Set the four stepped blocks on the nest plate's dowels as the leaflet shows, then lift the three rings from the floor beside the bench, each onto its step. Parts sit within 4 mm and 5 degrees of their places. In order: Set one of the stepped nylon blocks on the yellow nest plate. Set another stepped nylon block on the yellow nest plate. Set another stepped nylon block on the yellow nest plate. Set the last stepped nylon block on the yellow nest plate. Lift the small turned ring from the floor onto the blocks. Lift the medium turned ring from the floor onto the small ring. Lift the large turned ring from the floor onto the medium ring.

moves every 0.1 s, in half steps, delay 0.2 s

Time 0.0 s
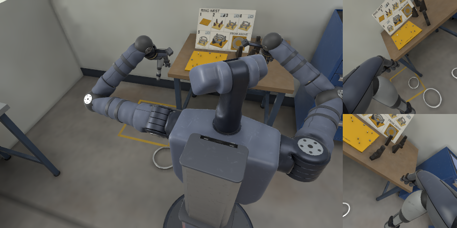C546 R599661471500600500538500592096t515488623i521606624m504606625r487607622l472604602e638648394 L479652466500600500462500408096t515512623i521394624m504394625r487393622l472396602e409648414

hold
B499500497
B497500490
B493500480
R503498496 L502498498 B489500469
R503498496 B486501459
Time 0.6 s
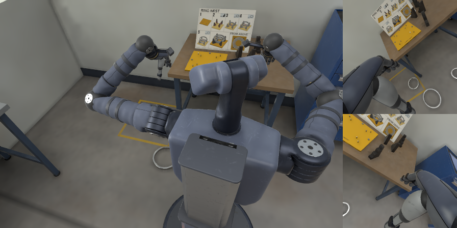C546 R601661469500600500540500592096t515488623i521606624m504606625r487607622l472604602e639648392 L481653466500600500460500408096t515512623i521394624m504394625r487393622l472396602e410648415

R503498496 B483501451
L502500498 B480501444
R500500498 B478501438
B476502431
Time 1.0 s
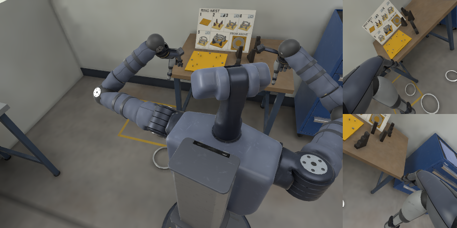C546 R615661452500600500552500586096t515488623i521606624m504606625r487607622l472604602e642648373 L496652465500600500448500414096t515512623i521394624m504394625r487393622l472396602e417647422

B474502426
L502500498 B473502424
B473502422
B472502420
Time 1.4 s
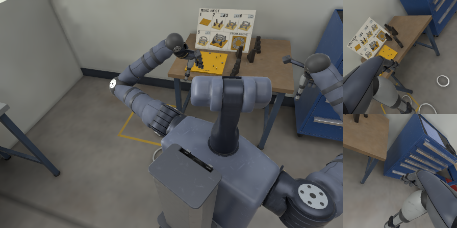C546 R633661420500600500569500573096t515488623i521606624m504606625r487607622l472604602e643648339 L519652459500600500431500427096t515512623i521394624m504394625r487393622l472396602e432647434

R500500500 B472502421
L500498500 B473502423
B474502426
B476502430
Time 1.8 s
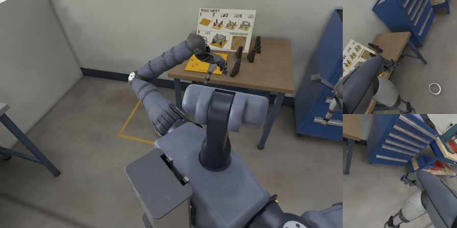C546 R643661387500600500583500556096t515488623i521606624m504606625r487607622l472604602e634648301 L540653448500600500417500444096t515512623i521394624m504394625r487393622l472396602e452647443

B478502436
B480502443
B482501451
L498500502 B485501459
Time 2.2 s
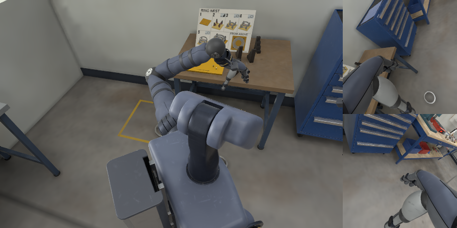C546 R646661347500600500594500535096t515488623i521606624m504606625r487607622l472604602e619648269 L561652431500600500406500465096t515512623i521394624m504394625r487393622l472396602e472646447

B488501467
R499500504 B492501476
B496501486
R501500504 L500502502
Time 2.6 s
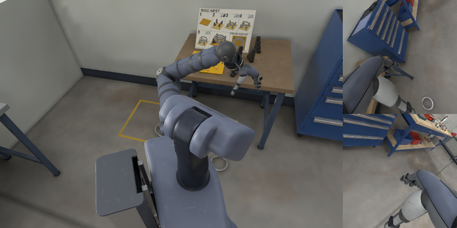C546 R643661328500600500597500524096t515488623i521606624m504606625r487607622l472604602e606648251 L569652421500600500403500476096t515512623i521394624m504394625r487393622l472396602e484647447

B504501502
B511501507
B517501510
B523501512
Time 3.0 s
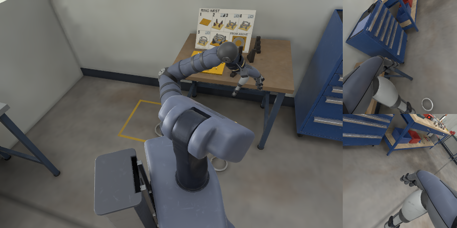C546 R644660328500600500597500523096t515488623i521606624m504606625r487607622l472604602e604648250 L569652421500600500403500476096t515512623i521394624m504394625r487393622l472396602e486648447

L502500500 B529501516
B534501519
B539501523
B544501527
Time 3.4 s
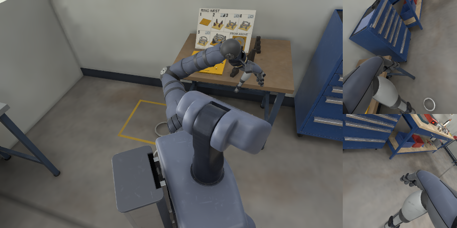C546 R653660339500600500596500529096t515488623i521606624m504606625r487607622l472604602e617648258 L574652428500600500404500471096t515512623i521394624m504394625r487393622l472396602e489648449

L500502502 B549501531
R502502502 B554502535
B558502538
B561502540
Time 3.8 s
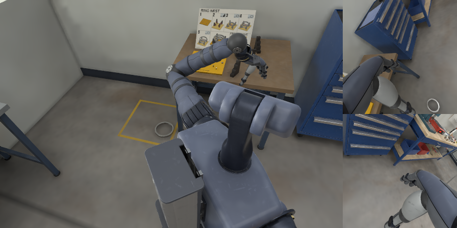C546 R669660359500600500593500537096t515488623i521606624m504606625r487607622l472604602e638648274 L581652441500600500407500463096t515512623i521394624m504394625r487393622l472396602e495648454

B564502542
B567503545
R500500502 L500500502 B569503547
B571503548
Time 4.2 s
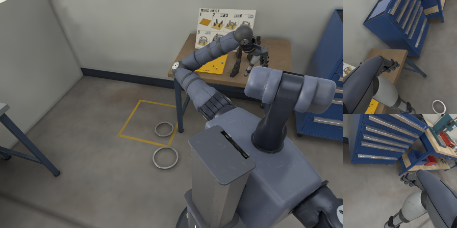C546 R687661389500600500587500549096t515488623i521606624m504606625r487607622l472604602e667648301 L589652459500600500413500451096t515512623i521394624m504394625r487393622l472396602e502649460

B572503549
B573503550
B573503550
B573503550
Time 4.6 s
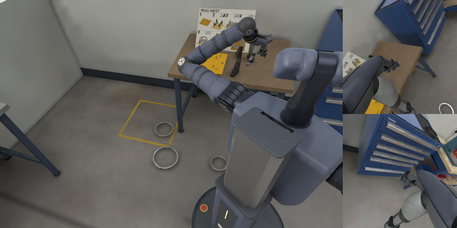C546 R702661427500600500579500562096t515488623i521606624m504606625r487607622l472604602e695648336 L595652481500600500421500438096t515512623i521394624m504394625r487393622l472396602e508649469

B572504549
B570503548
B568503546
B566503545
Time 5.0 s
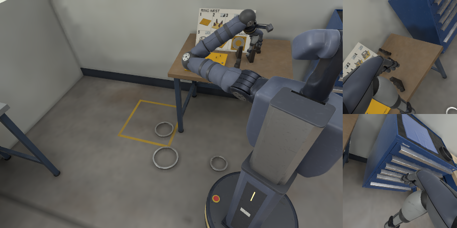C546 R712661468500600500568500573096t515488623i521606624m504606625r487607622l472604602e719648377 L598652505500600500432500427096t515512623i521394624m504394625r487393622l472396602e514649480

B563503543
B560503540
B556503537
R498498498 B552502534
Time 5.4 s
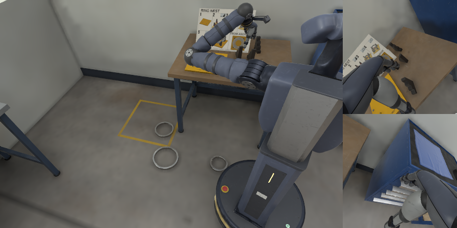C546 R715661505500600500558500582096t515488623i521606624m504606625r487607622l472604602e735648416 L597652526500600500442500418096t515512623i521394624m504394625r487393622l472396602e517649489

B547502530
L500498498 B542502527
B537501523
B531501518
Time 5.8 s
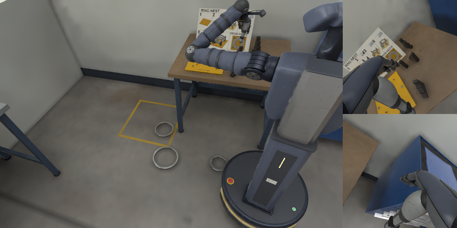C546 R713661534500600500548500588096t515488623i521606624m504606625r487607622l472604602e743648449 L594653542500600500452500412096t515512623i521394624m504394625r487393622l472396602e519649497

R503498496 L502500498 B526501515
B520501511
B514500506
B508500503
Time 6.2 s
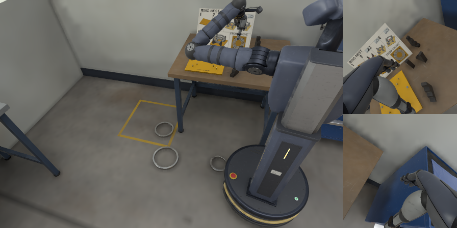C546 R711661549500600500543500590096t515488623i521606624m504606625r487607622l472604602e747648470 L592653551500600500457500410096t515512623i521394624m504394625r487393622l472396602e519648502

B503500503
B500500508
L498498498 B499500517
R498500500 B499500528
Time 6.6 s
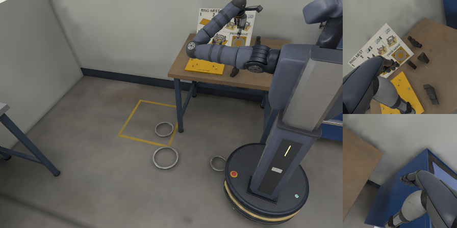C546 R712661553500600500542500591096t515488623i521606624m504606625r487607622l472604602e748648475 L592653554500600500458500409096t515512623i521394624m504394625r487393622l472396602e520648505

R496500501 L496500499 B500500536
B500500543
B500500549
B500500556
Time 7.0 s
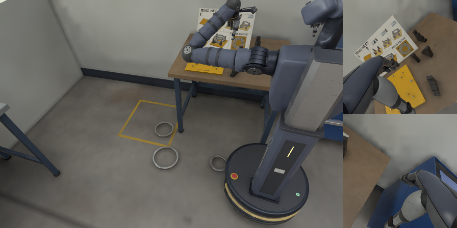C546 R702661558500600500536500593096t515488623i521606624m504606625r487607622l472604602e744648483 L583652550500600500464500407096t515512623i521394624m504394625r487393622l472396602e514648496

R498500500 B500500563
B500500568
L498500500 B499500572
B499500576
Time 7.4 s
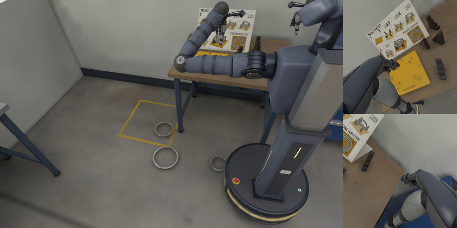C546 R674661569500600500517500599096t515488623i521606624m504606625r487607622l472604602e732648500 L559652538500600500483500401096t515512623i521394624m504394625r487393622l472396602e504649476

R500498498 B500500579
B500500581
L500500500 B500501581
B499501581
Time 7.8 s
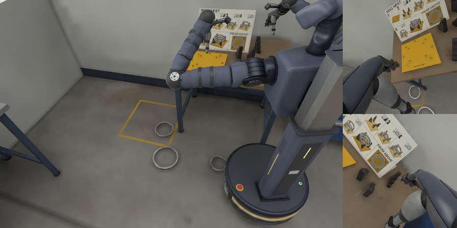C546 R644661574500600500497500600096t515488623i521606624m504606625r487607622l472604602e712648521 L537652520500600500503500400096t515512623i521394624m504394625r487393622l472396602e495649445

B499501580
B499501579
B500501575
B500501570
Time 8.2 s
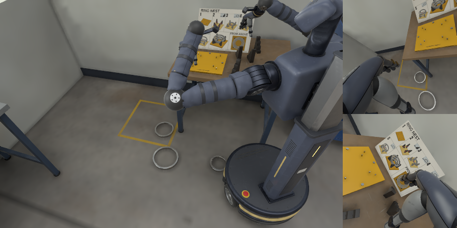C546 R602661571500600500470500595096t515488623i521606624m504606625r487607622l472604602e685648537 L514652490500600500530500405096t515512623i521394624m504394625r487393622l472396602e494649410

B500501565
B499501560
B499501553
B499501546
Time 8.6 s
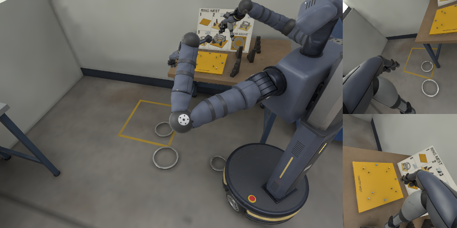C546 R571661562500600500450500587096t515488623i521606624m504606625r487607622l472604602e659648545 L502652464500600500550500413096t515512623i521394624m504394625r487393622l472396602e499649380

B500501538
R502500502 L502500502 B500501529
R504500503 B499501520
L502498502 B499501512
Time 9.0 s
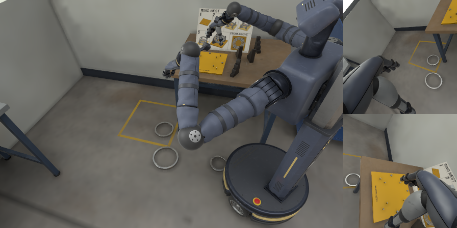C546 R553661552500600500439500580096t515488623i521606624m504606625r487607622l472604602e641648548 L498652446500600500561500421096t515512623i521394624m504394625r487393622l472396602e507649362

R504500501 L502498502
hold
hold
hold
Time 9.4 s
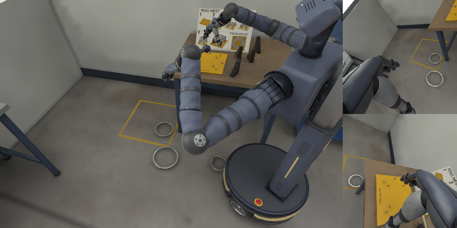C546 R550661549500600500437500578096t515488623i521606624m504606625r487607622l472604602e636648548 L497652442500600500563500422096t515512623i521394624m504394625r487393622l472396602e510648356

hold
R514508500500498500500t500502501i500498501m500498500r500498500l500498501 B500500500
R530518503t500510501i500490501m500489500r500489500l500492504
R548528505500496500500t500511501i500489501m500488500r500488500l500492504
R562538506500494500500t500513500i500488500m500488500r500489500
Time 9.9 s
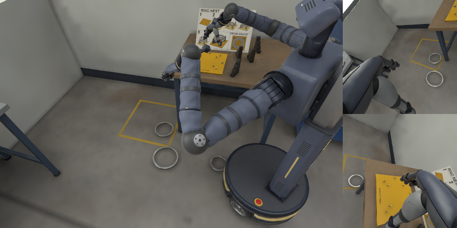C546 R551661549500600500437500577096t515488623i521605624m504606625r487606622l472604603e638648548 L497652442500600500563500422096t515512623i521394624m504394625r487393622l472396602e510648356

R574546505500492500500t500512500i500489500m500488500r500488500l501495503
R580548504500490500500t500513500i500488500m500488500r500488500l501488503
R584550505498490500500t500507500i500489500m500489500r500488500l501491503
R584552507498492500500t500506500i500496500m500495500r500495500l500492501
